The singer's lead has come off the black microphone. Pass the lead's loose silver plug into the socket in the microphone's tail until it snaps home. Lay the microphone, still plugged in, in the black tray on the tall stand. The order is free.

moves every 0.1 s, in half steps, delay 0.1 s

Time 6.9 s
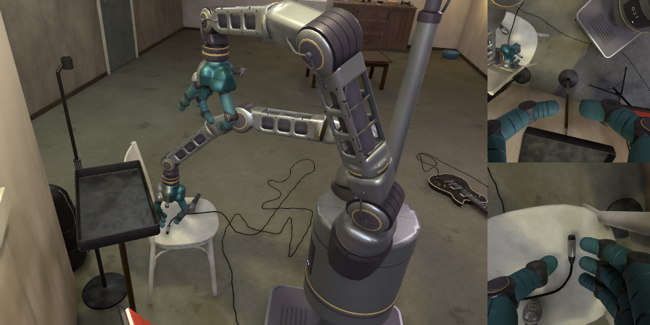C531 R414816628492600500400492497038t500465732i537531734m500531734r463531734e505661603 L478640543499600501562501421031t500532708i537335706m500472710r463335706e546544453

R495526497
R497524496
R500522498
R500518500
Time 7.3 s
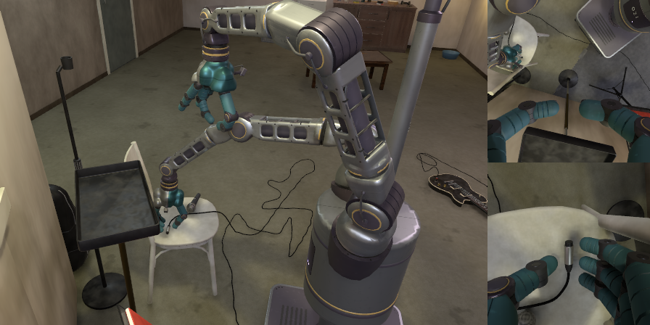C531 R413822627492600499400492496038t500465732i537531734m500531734r463531734e505669602 L478639543499600501562501421031t500532708i537335706m500472710r463335706e546544453

R500514500
R500508500
R502506498
hold
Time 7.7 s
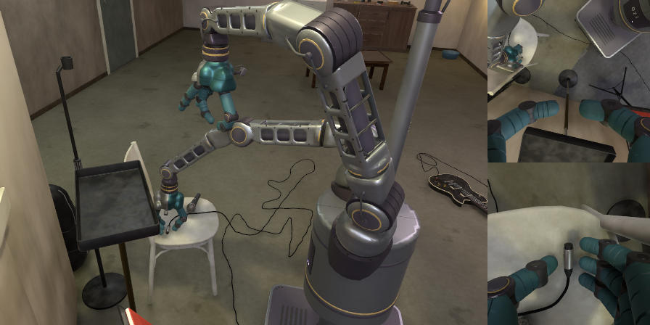C531 R413825628492600499400492496038t500465732i537531734m500531734r463531734e506672601 L478639543499600501562501421031t500532708i537335706m500472710r463335706e546544453

hold
hold
Rt500503500i500498500m500498500r500498500
Rt500508500i500493500m500493500r500493500
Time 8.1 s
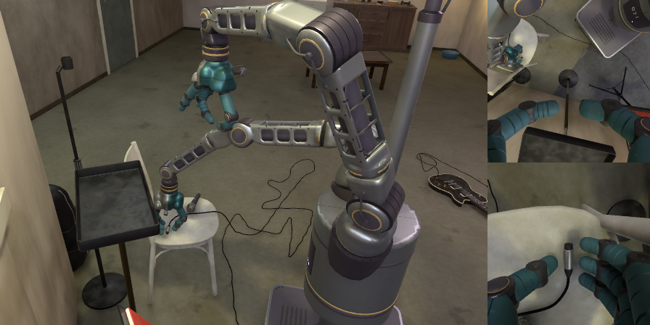C531 R413825628492600500400492496038t500465732i537531734m500531734r463531734e506672601 L478639543499600501562501421031t500532708i537335706m500472710r463335706e546544453

Rt500512500i500489500m500489500r500489500
Rt500504500i500499500m500499500r500499500
Rt500503499i500499500m500499500r500499500
Rt500506498i500497499m500497499r500497499
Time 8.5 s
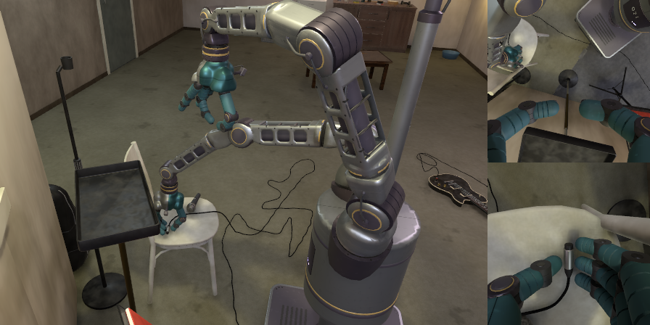C531 R413826628492600500400492496022t500474732i537523734m500523734r463523734e506672601 L478639543499600501562501421031t500532708i537335706m500472710r463335706e546544453

Rt500509497i500494499m500494499r500494499
hold
hold
Rt500504499m500497499
